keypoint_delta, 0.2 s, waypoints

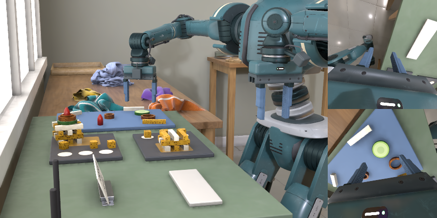R -86 304 1661, 1 100 -2, 97 -1 -25, 92. L 252 224 1034, 0 100 0, -98 0 -21, 50. Base. Camera 382, 0 20 98, 100 0 0

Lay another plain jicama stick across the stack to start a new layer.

R484506547495499486501500519 L500500500 B500500500
